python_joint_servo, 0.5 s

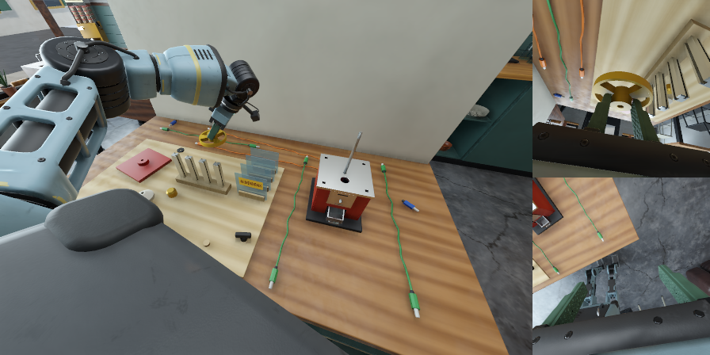R joints 147 54 -86 107 -57 115 -120, 378 -280 406, -1 1 -100, 0 -100 -1, 110. L joints 130 46 -122 74 -97 100 135, 539 492 166, -19 53 -83, -94 -35 -1, 31. Torso joints 453. Base. Head 32 45. Camera 154 43 520, 60 37 -71, 53 -85 0
right.servo_j([2.572, 0.950, -1.501, 1.859, -0.997, 2.001, -2.092])
right.gripper.move(0.110)
left.servo_j([2.261, 0.795, -2.138, 1.296, -1.685, 1.739, 2.349])
left.gripper.move(0.031)
torso.move(0.453)
base.move(0.000, 0.000, 0.000)
head.move(0.560, 0.789)

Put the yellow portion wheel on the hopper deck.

right.servo_j([2.568, 0.951, -1.503, 1.861, -0.999, 1.998, -2.093])
left.servo_j([2.411, 0.689, -2.057, 1.558, -1.704, 1.737, 2.120])
left.gripper.move(0.000)
torso.move(0.454)
